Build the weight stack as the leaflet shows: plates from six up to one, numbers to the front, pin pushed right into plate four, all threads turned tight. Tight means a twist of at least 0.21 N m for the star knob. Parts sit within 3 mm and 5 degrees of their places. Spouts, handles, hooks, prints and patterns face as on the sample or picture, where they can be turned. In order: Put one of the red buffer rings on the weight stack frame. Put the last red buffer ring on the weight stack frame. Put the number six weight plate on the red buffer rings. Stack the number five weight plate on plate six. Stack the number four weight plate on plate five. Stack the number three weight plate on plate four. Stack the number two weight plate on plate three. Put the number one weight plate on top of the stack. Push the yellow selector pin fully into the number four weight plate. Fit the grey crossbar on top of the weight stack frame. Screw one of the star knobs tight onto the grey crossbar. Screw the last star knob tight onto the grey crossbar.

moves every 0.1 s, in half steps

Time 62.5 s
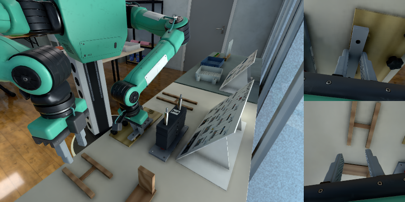C532 R456578311500600500525500597043e366498318 L491612367515596522417500556022e532519425

L506432500
R500498506498498499500 L516412497
R502502518498496499500 L530406494
R503508531500494500500 L540408491
R505512543500492500500 L545410489
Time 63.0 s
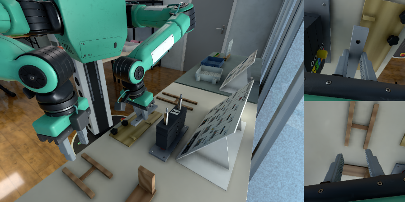C532 R456579314500600500523500597043e367498318 L497589365515596522417500556022e537506428

R508514552500488500500 L545410489
R510518559500486500500e525498496 L543414488
R510520566500486500500 L540422489500498500500
R510522570500486500500 L530440494
R508522571500486500500 L518460498
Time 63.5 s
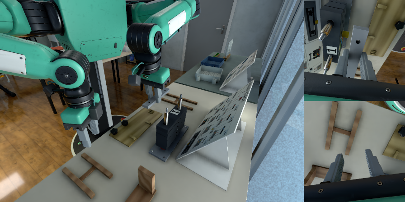C532 R459585330500600500511500599043e372499317 L508568362514597522417500555022e540495432

R510522572500484500500 L509480499
R510522572500484500500 L504492501
R510524572500484500500
R510524570500484500500
R510522570500486500500
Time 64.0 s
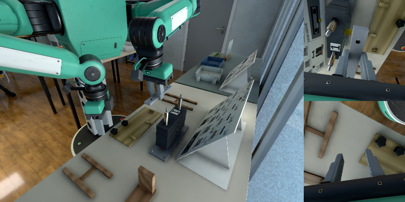C532 R462592349500600499495501600043e382502316 L509566361515596522417500555022e540494432

R509520567500486500500e551510500
R508518558500488500500e547506500
R506514551500488500500
R506512541500492500500
R504508529500494500500
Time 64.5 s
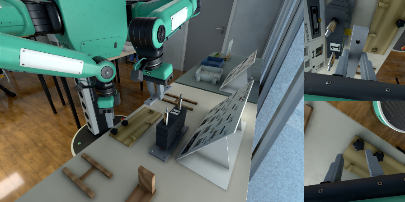C532 R464597363500600499485501599043e394505316 L509566361515596522417500555022e540494432

R502502518
hold
hold
hold
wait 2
R500500500
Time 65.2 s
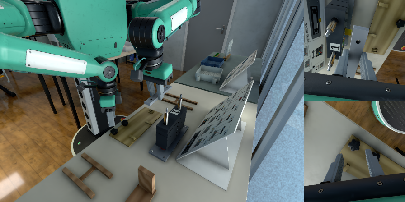C532 R465597365500600499483501599043e396505316 L509566361515596522417500555022e540494432

hold
hold
hold
L517496496
L534496489
L549496484500502500500
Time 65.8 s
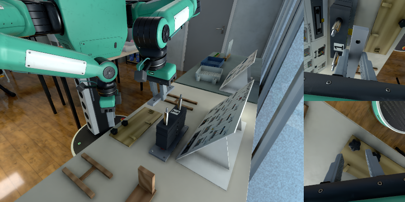C532 R465598365500600499483501599043e395505316 L512566360514596522417500555022e540494432

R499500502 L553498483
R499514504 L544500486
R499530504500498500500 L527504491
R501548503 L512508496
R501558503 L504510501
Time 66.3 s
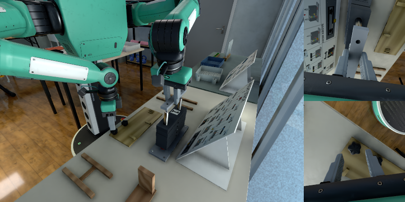C532 R465604365500600500482500598043e397509316 L522567356515596522417500556022e540496432

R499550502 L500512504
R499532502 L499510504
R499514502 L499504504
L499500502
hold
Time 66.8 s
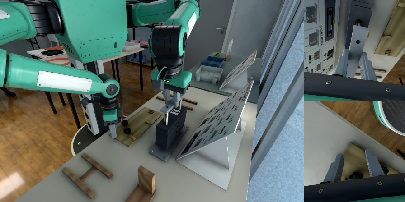C532 R465612365500600499482500598043e399514317 L522570356515596522417500556022e540498432

hold
hold
R501480503
R501460503
R499446504e493466497
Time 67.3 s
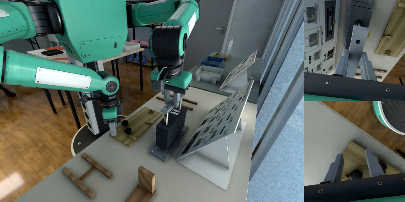C532 R465608365500600499482500598043e398512317 L522570356515596522417500556022e540498432

R499442504
R499450502
R499462502
R499480502
R501492503
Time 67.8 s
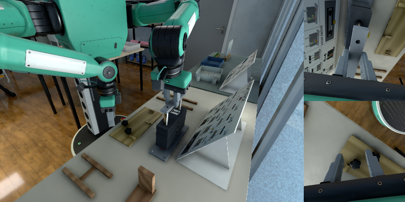C532 R465597365500600499482500598043e395505316 L522570356515596522417500556022e540498432

hold
hold
R503498503500506500500
R509498503500514500500
R516500504500522500500
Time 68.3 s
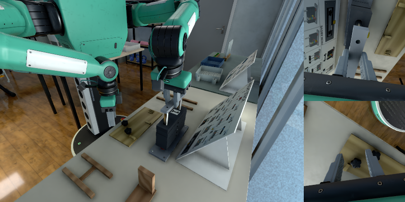C532 R466597365500600500487500599043e396505316 L522570356515596522417500556022e540498432

R520500503500528500500
R525500503500532500500
R526498503500534500500
R524498505500534500500
R524498505500534500500
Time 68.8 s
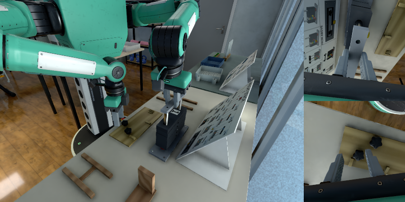C532 R472597366499600500517500599043e401507317 L522570356515596522417500556022e540498432

R524498505500534500500e526504505
R525500503498534499500e525504503
R525504503498532499500e524506505
R522512504500530500500
R514540503500520500500
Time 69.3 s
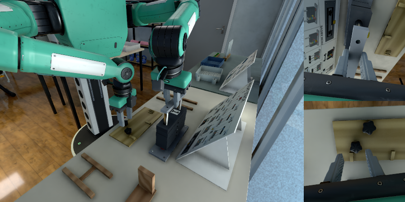C532 R479599366499600500546501589043e407509318 L522570356515596522417500556022e540498432

R507566503501510498500
R501562503
R499542502
R499520502 L499506504
R499506502498500499477 L500516504500500500523
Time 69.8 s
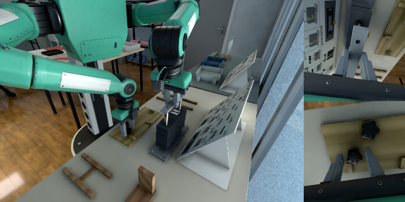C532 R479612366500600500550500586043e410517319 L522571356515596522417500556022e540498432

R501500503
R501500503
R499500502
hold
hold
L499494502
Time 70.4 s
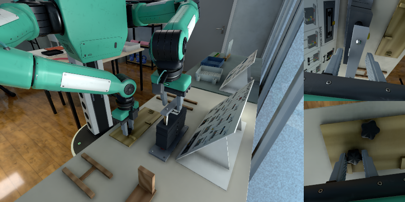C532 R480612366500600500550500586029e410517319 L522572356515596522417500556045e540499432

L499478502
R499498502 L500460506
R499486502 L503444527
R499470502499498502500 L508440552
R504454501500496500500 L514460578e548464561
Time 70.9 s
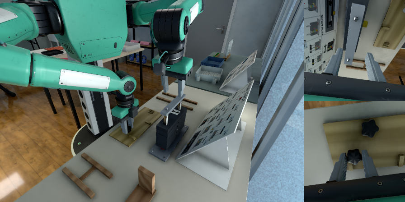C532 R480608366500600499549501587029e410516319 L523561363515596522417500556045e544492437

R509448499500494500500 L516484594
R515442493500492500500 L518496601500500500500
R521436489499488502500 L517500602
R529436485500484500500e512460502 L517500602e527496542
R534438483500480500500 L517500602
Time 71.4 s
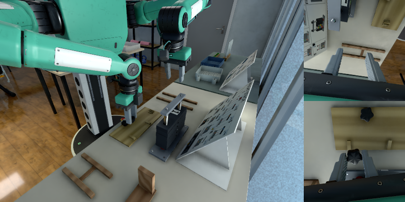C532 R485593363500600500539500592029e410506319 L528560389516596522417500556045e558487457

R537440482500478500500 L517500602
R539440480500478500500 L519500603
R537442480500480500500 L518500601
R537442480500480500500 L518500601
R535442481498478499500 L516498595
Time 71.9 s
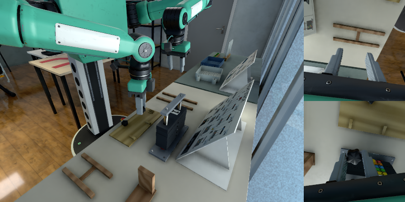C532 R496577357500600500520500598029e413499320 L533560417515597521417500556045e568486482

R534444483498480499500 L514498588e516500583
R530452483500482500500 L509498567e509496563
R525460486500484500500 L507500545
R519468488500488500500 L502500522
R514474490498492499500 L500498506
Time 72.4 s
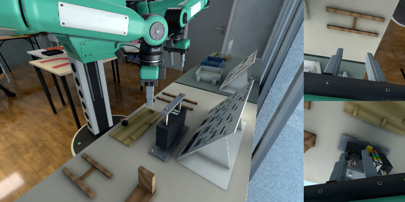C532 R503566353499600500505500600029e417494322 L536560430515597521417500556045e570486498

R508486496
hold
R497498501
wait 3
R498500499 L496498500
R496500499
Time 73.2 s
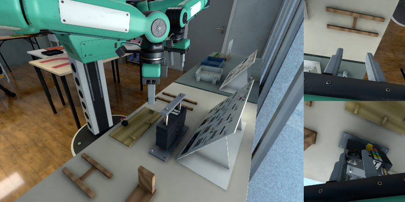C532 R504565352500600499505501600029e417494322 L536560430515597522417500556045e570486498

L496500499
hold
L497498501
hold
R510498497
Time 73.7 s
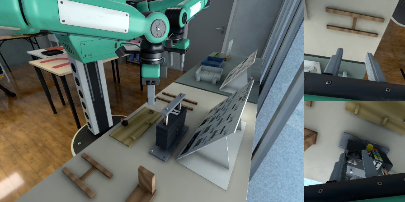C532 R504565352500600499505501600029e417494322 L535560430515597522417500556045e570486497

R527498491e526498510
R544498484
R556498480
R549502484
R527506491
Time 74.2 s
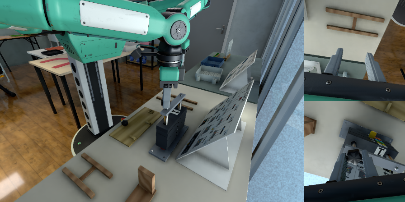C532 R516565348499600499505501600029e426494325 L535560430515597522417500556045e570486497

R510510495 L497498501
R501512498
R497508501500524500500
R498504499500570500500
R498504499500604500500e503492503
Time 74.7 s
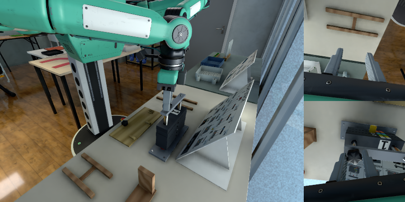C532 R517567347500600499538501593029e428495326 L535560430515597522417500556045e570486497

R498504499500616500500
R498504499500618500500
R498504499501616498500
R497504501501616498500e501488503
R497504501500616500500
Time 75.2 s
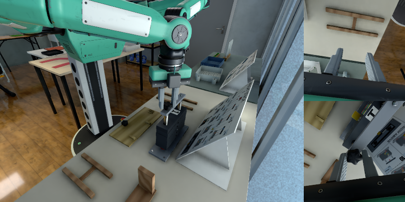C532 R517567347499600499599501510029e428492327 L535560430515597522417500556045e570486497

R497504501500618500500
R496504500501616498500
R496504500501616498500
R497504503500616500500e506484507
R497504503500618500500
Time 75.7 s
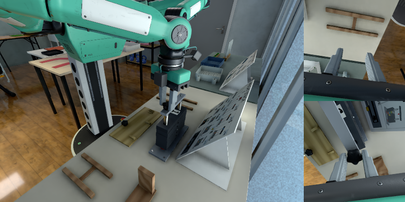C532 R516567347499600500555500417029e428488328 L535560430515597522417500556045e570486497

R497504503500618500500
R497504503500616500500
R497504503500618500500
R497504503500618500500e509480510
R497504503500616500500
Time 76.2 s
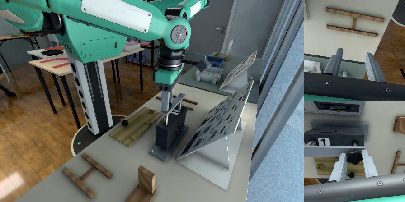C532 R516567347500600500452500412029e429483329 L535560430515597522417500556045e570486497

R499504504500616500500
R499504504500616500500
R499504504500616500500
R499504504500616500500
R499504504500616500500e515478516
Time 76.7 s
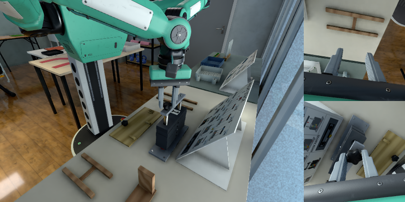C532 R517567347500600500400500501029e431478332 L535560430515596522417500556045e570486497

R499506504500618500500
R499502504500618500500
R499496504500616500500
R499492504500590500500
R499492504500544500500
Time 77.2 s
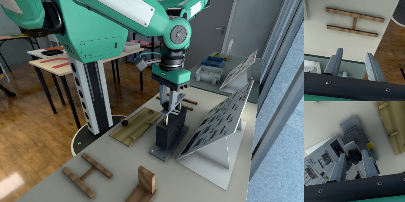C532 R517567347500600499442500582029e433471336 L535561429515596522417500556045e570486497

R499492504500512500500
hold
hold
R497492503500476500511 L486506493497490501500
R497492501500448500500 L473514481497480501500
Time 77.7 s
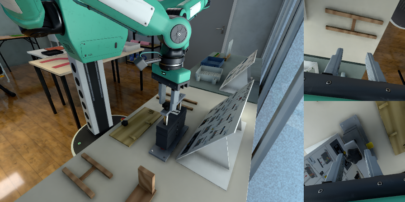C532 R517567347500600499439500579039e433471336 L534561429514597521416500554045e570486496

R496494499500418500500 L457522471496470500500
R496500499500394500500e495526485 L448528462495460502500
R496500499500382500500 L441532457492454504500
R498498499500380500500 L440532454493452502500
R497500501500382500500 L438534454493452502500
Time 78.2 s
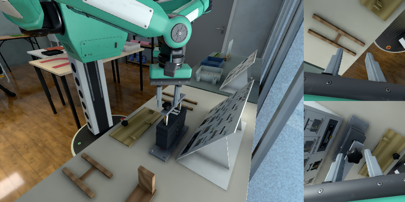C532 R517566347500600500401500484040e431477332 L519570417503598520401500515045e569490482

R497500501500382500500 L436534453491450501500
R497500501500380500500e498524493 L439534452491450501500e484520441
R497498501500382500500 L439534452492450499500
R499498502500380500500 L439534452492450499500
R499498502500380500500 L438534454493450497500
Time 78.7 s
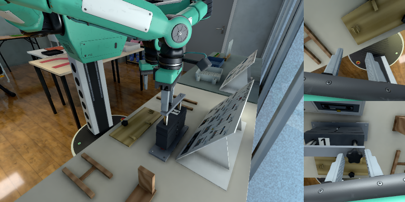C532 R516567347499600500472499404040e429484329 L503580404496599513405500468045e564496465

R497500501501380498500e498520493 L441536452493450497500
R497500501500382500500 L441536452491450497500
R499498502498380499500 L441534452491450495500
R499498502500380500500 L441534452493450495500
R497500501500380500500e501518496 L441534452493450495500
